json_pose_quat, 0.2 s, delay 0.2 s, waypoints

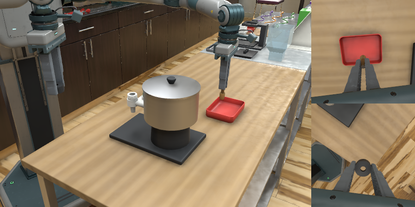R 585 -96 228, 0 0 -100, 72 -70 0, 41. L 718 481 115, -1 0 -100, 38 -92 0, 10. Base. Camera 1357 -353 568, -69 55 -46, 63 78 -1
{"right": {"position": [0.585, -0.096, 0.228], "rotation": [0.001, 0.921, 0.390, 0.000], "gripper": 0.041}, "left": {"position": [0.718, 0.481, 0.115], "rotation": [0.001, -0.981, -0.195, 0.003], "gripper": 0.010}, "base": [0.000, 0.000, 0.000]}

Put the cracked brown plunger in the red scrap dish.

{"right": {"position": [0.585, -0.097, 0.228], "rotation": [0.000, 0.921, 0.390, 0.000], "gripper": 0.031}, "left": {"position": [0.722, 0.485, 0.114], "rotation": [0.003, -0.982, -0.191, -0.001], "gripper": 0.000}}
